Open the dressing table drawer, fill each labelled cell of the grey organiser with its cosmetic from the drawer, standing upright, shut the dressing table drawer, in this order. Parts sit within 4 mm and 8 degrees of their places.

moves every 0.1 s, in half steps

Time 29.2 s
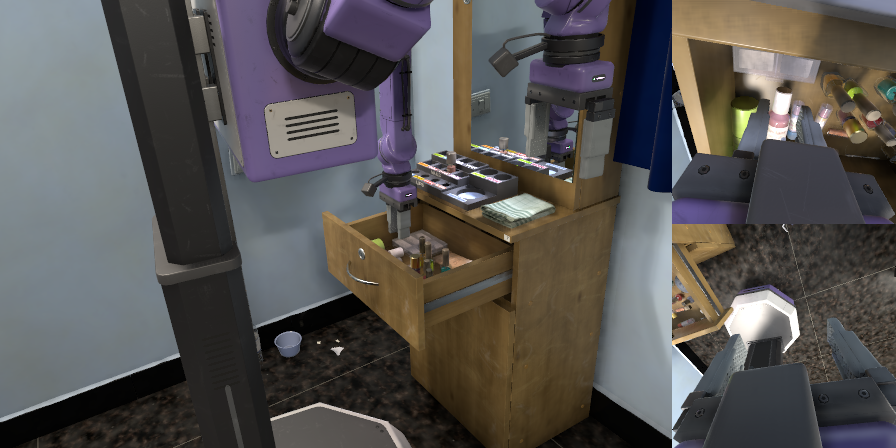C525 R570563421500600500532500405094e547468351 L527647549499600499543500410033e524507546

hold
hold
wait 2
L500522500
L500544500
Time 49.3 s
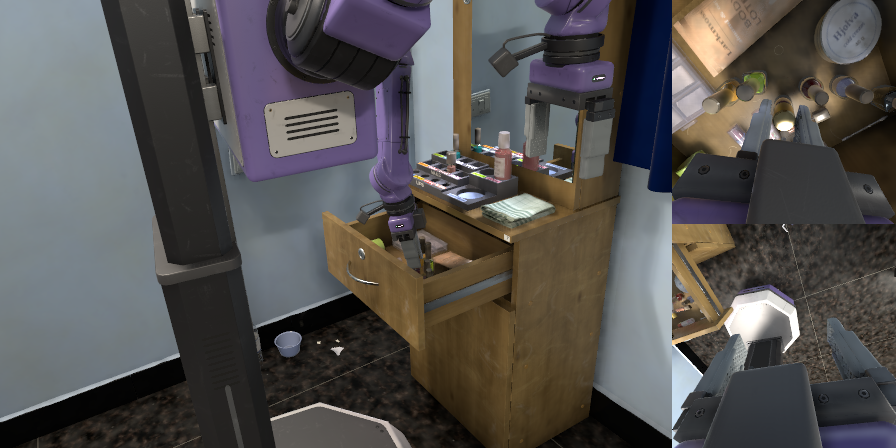C525 R570563421500600500532500405094e547468351 L534653523520598495475500403023e524517546

L500500500
hold
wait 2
L500474500
L502446503
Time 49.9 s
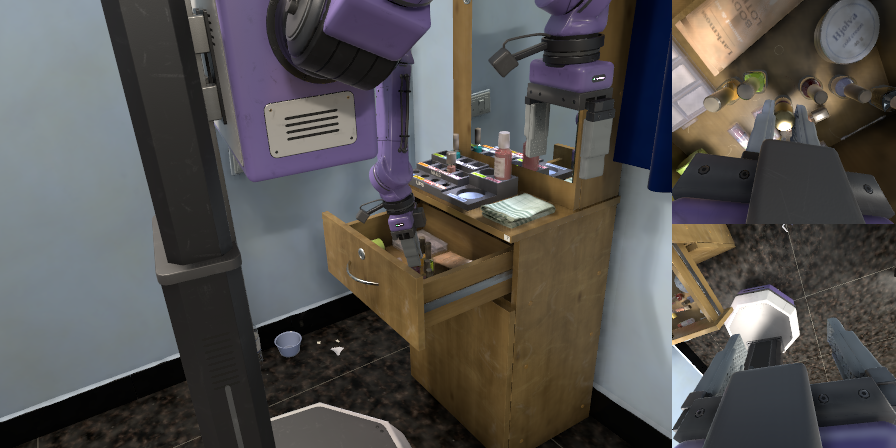C525 R570563421500600500532500405094e547468352 L534650523520598495475500403023e524517546

L507410510
L512390518
L521378529500502500500
L531378540
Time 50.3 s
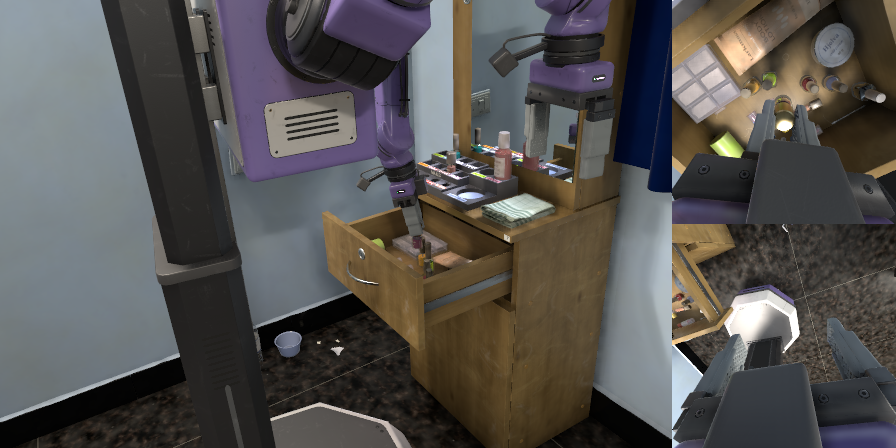C525 R570563421500600500532500405094e547468352 L536631526521598495475500403023e523498547

L541384552500510500500
L550392563500518500500
L560404573500528500500
L568416580501532502500
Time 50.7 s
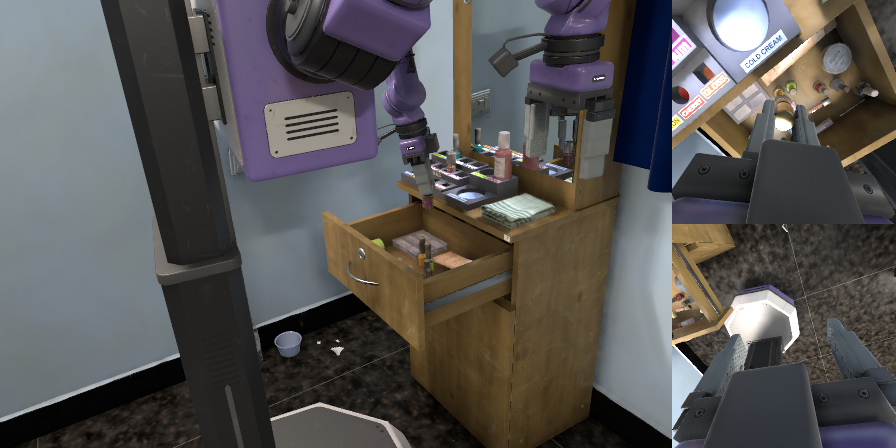C525 R570563421500600500532500405094e547468352 L545612538520598492464500407023e515479546

L576430587501534502500
L582444590500532500500
L587460589500524500500e491512520
L587476586500514500500e506530517
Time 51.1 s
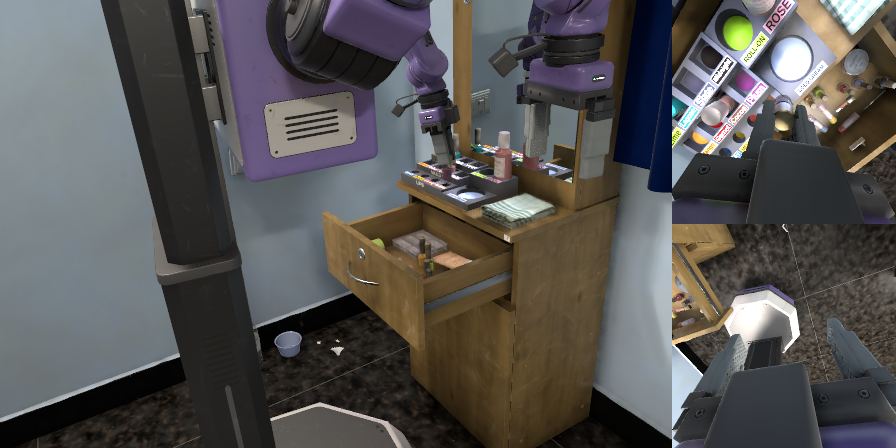C525 R570563421500600500532500405094e547468351 L560603553518598489447500415023e510475549

L574494569e517538511
L554506551e517540511
L529510526
L512506511
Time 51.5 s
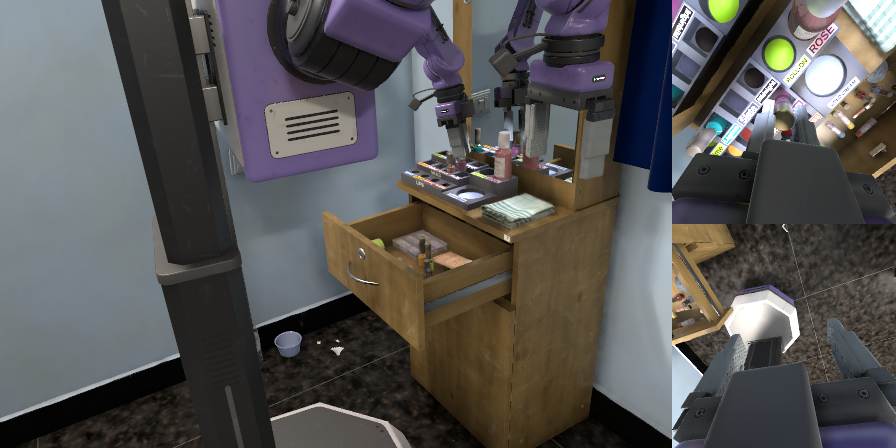C525 R570563421500600500532500405094e547468351 L569604562517598489446499416023e512482551

hold
hold
hold
hold
L500502500
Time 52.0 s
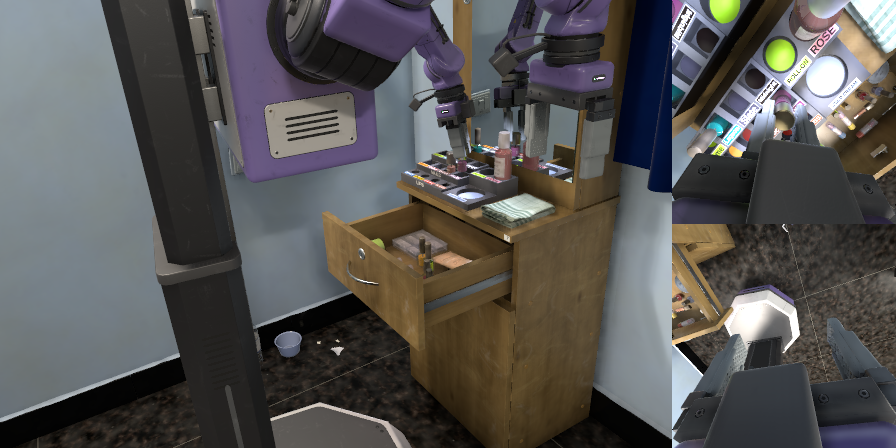C525 R570563421500600500532500405094e547468351 L569604562517598489446500416023e513482551

L500504500
L502510499
L502512499
L500514500
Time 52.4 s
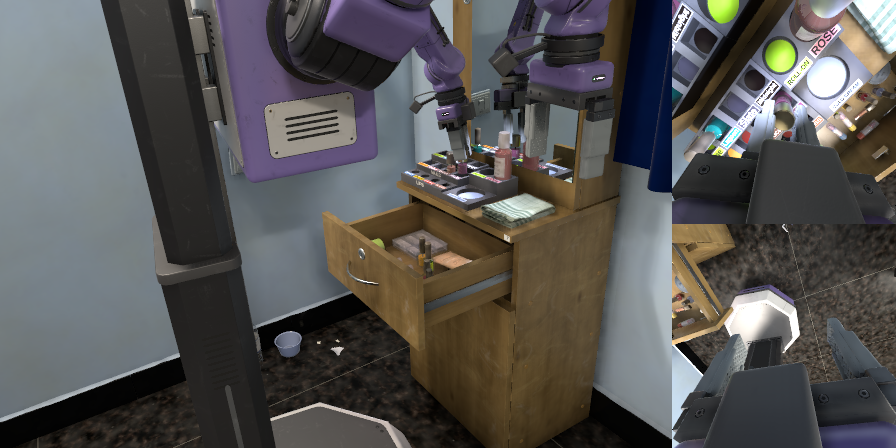C525 R570563421500600500532500405094e547468351 L569605562517598489446500416023e513483551

L498514501
L498514501
L500512500
L500512500
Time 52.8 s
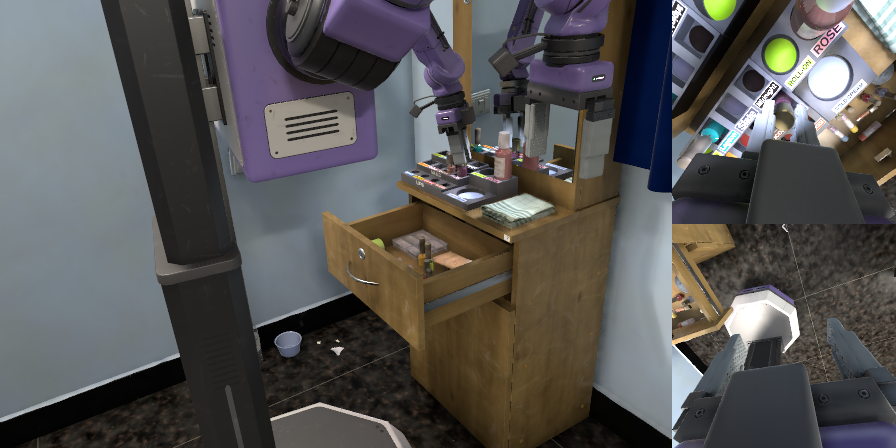C525 R570563421500600500532500405094e547468351 L569608562517598489446500416023e514485552

L499512498500500500510
L499510498
hold
hold
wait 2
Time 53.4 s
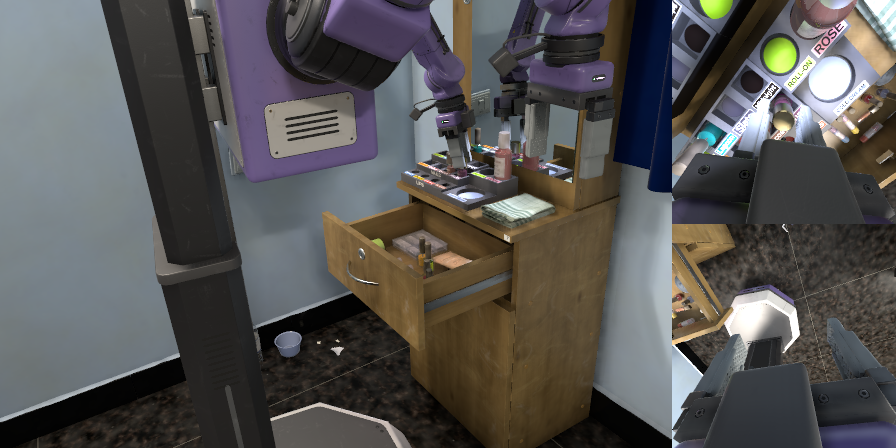C525 R570563421500600500532500405094e547468351 L569609562517598489446500416033e514486552

L500474500
L498450497
L497436488
L489448476500500500491
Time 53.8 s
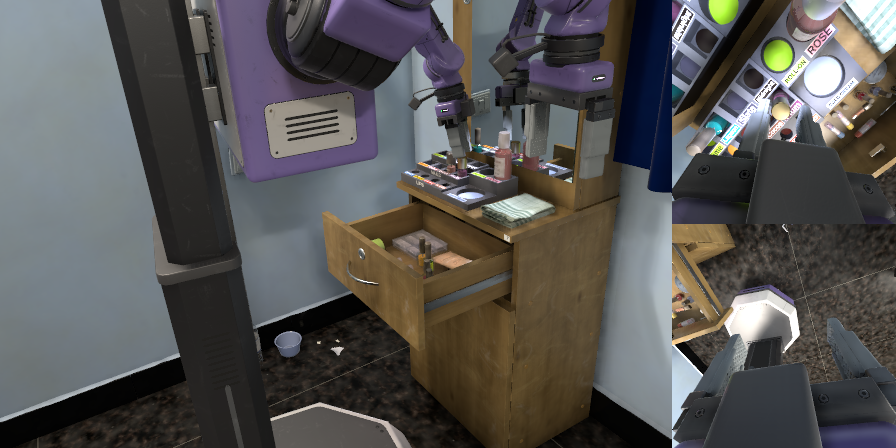C525 R570563421500600500532500405094e547468351 L568601561518598489446500416031e512481551

L482478457
L472512439500502500500
L460544421497510499500
L453560409496520498500
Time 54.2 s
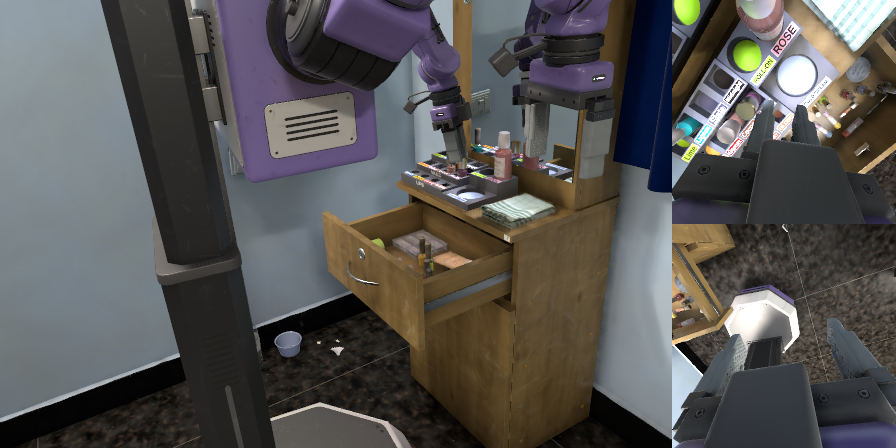C525 R570563421500600500532500405094e547468351 L563604550518598488444500417024e512477548

L444564403496530498500
L440560401495538496500
L438554397493542497500
L437550396492544495500
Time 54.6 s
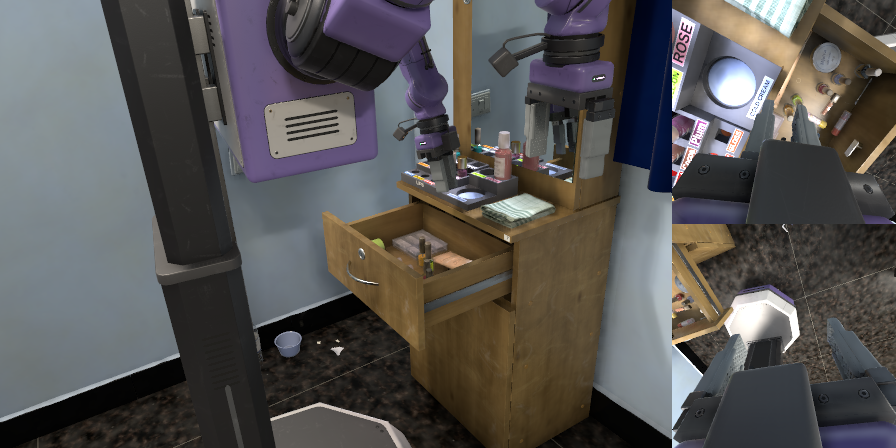C525 R570563421500600500532500405094e547468351 L553615532516597481427499432024e515482549

L434546395492544495500
L433542393492542495500
L433540393493542497500
L435542392495542496500
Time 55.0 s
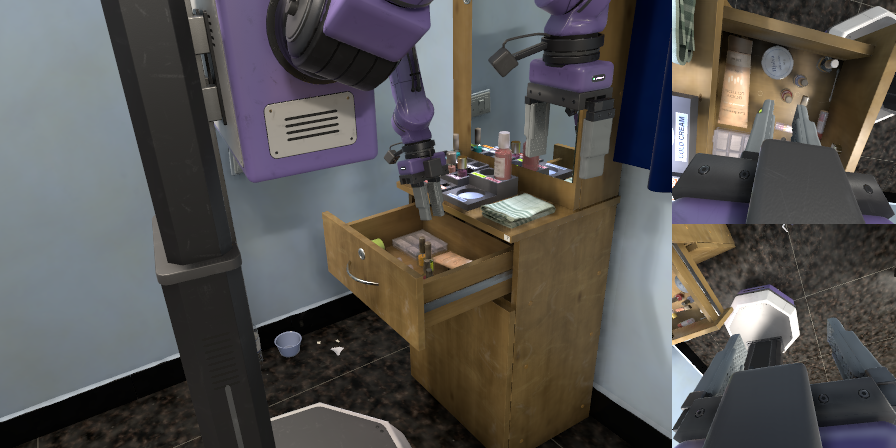C525 R570563421500600500532500405094e547468351 L541622513512596473411499454024e519488547

L441552395494542494500
L450562401492542495500
L467566424493536497500
L482562447496528498500
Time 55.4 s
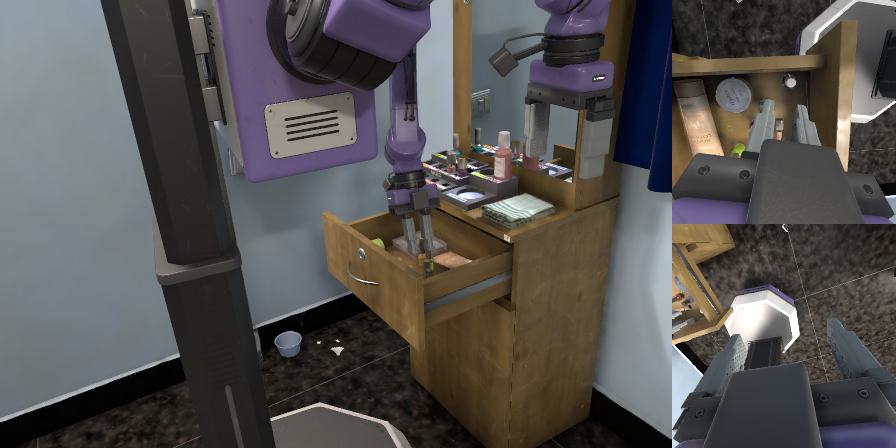C525 R570563421500600500532500405094e547468351 L533633496507594467403500477024e526500541

L493542474499516498500
L497520488499508498500
hold
hold
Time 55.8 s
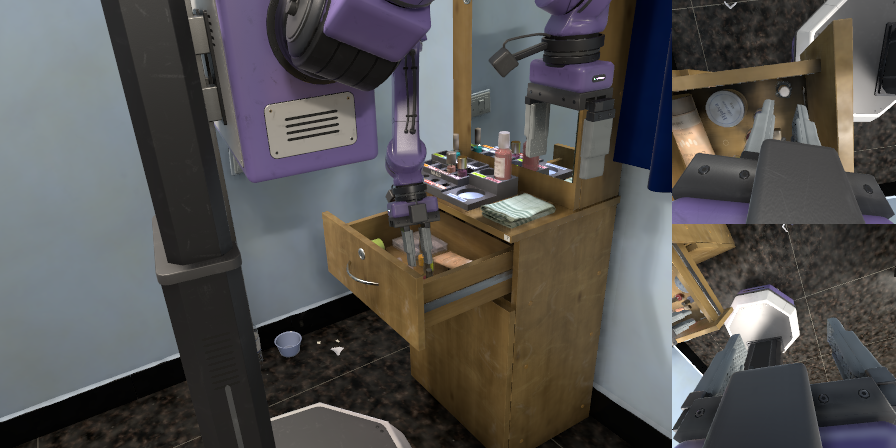C525 R570563421500600500532500405094e547468351 L532637494506594466402500482024e528506538

hold
L503520493
L505542485
L504558481
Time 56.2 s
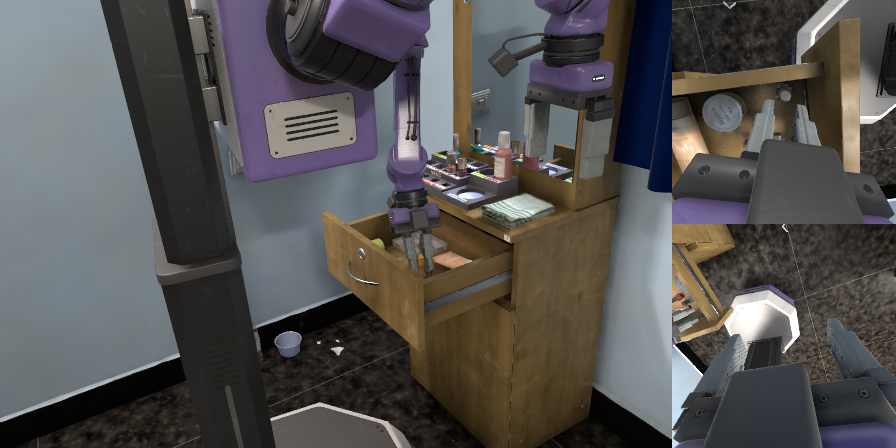C525 R570563421500600500532500405094e547468351 L533642492506594466402500482024e529509537

L504558481
L504548483
L502536484
L500520493
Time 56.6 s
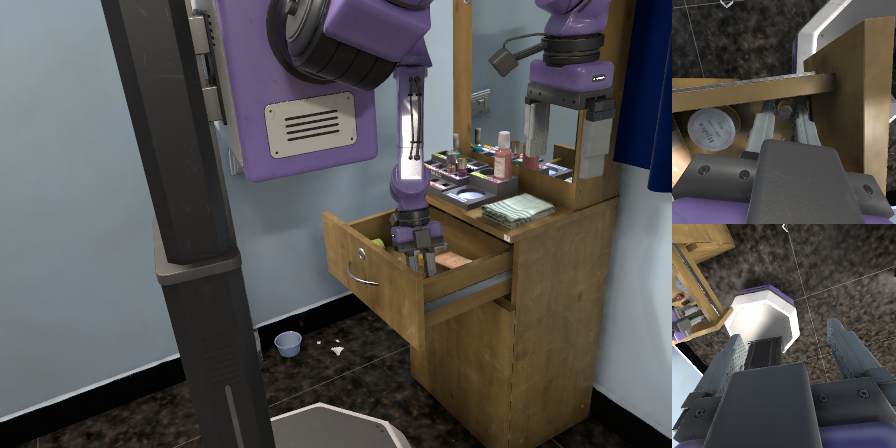C525 R570563421500600500532500405094e547468351 L534650489506594466402500482024e530518534

hold
L500502500
L500500500500500500476
hold
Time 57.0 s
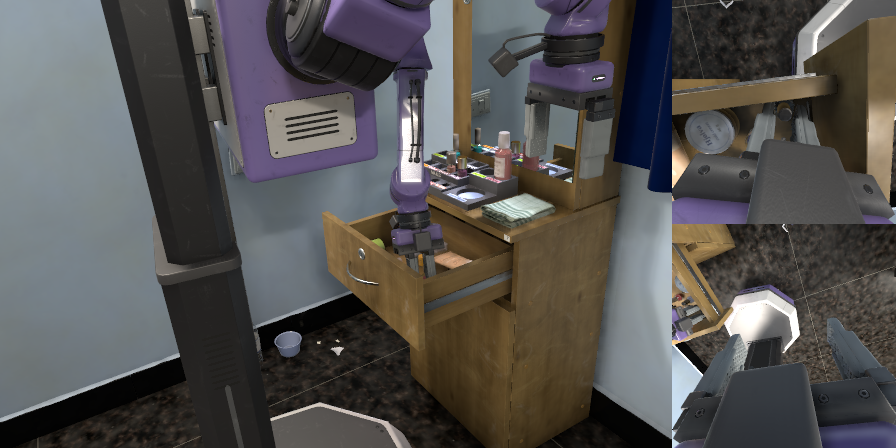C525 R570563421500600500532500405094e547468351 L533651489506594466402500482014e530519534

L500500500
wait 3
L500480507500492500500
L499458517500482500500
Re500500500 L501432528500470500500e486436538
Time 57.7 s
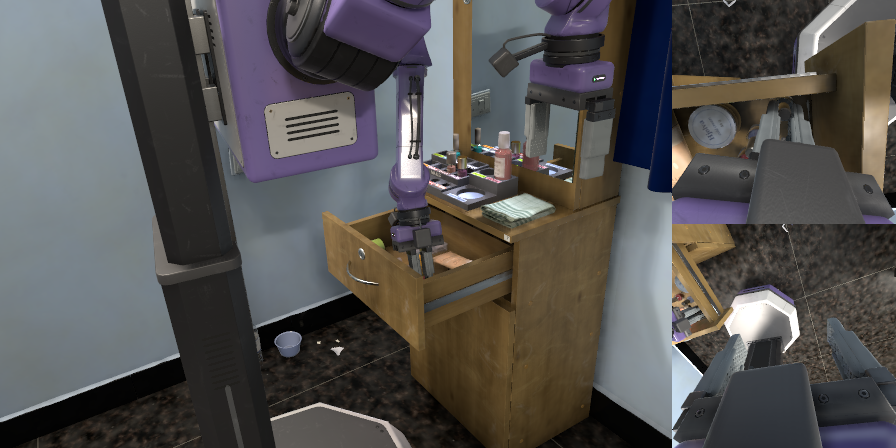C525 R571563421500600500532500405094e547468351 L533648490508594467402500478014e530516535

L502418537500462500500e479422545
L506408542498456501500e471412547
L509406547498454501500e467408541
L513408549498452501500e460410538
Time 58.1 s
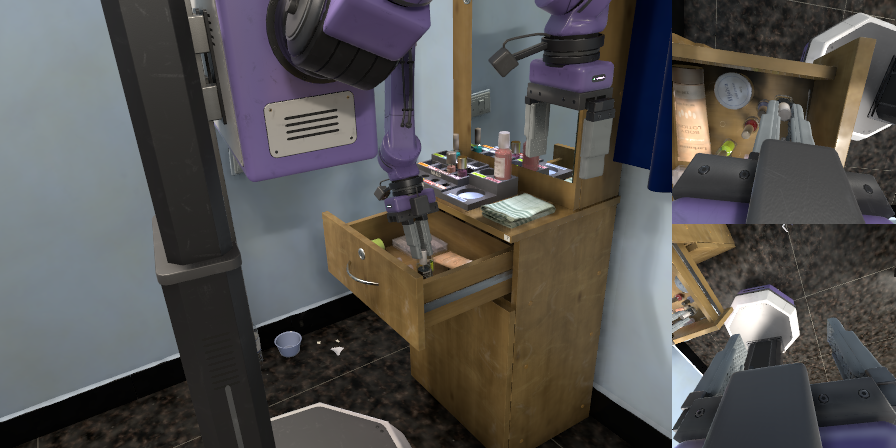C525 R570563421500600500532500405094e547468352 L534632497516594469411500454014e526501542

L518408553500452500500e454408535
L521412558500454500500
L526414562500454500500
L531420566500454500500
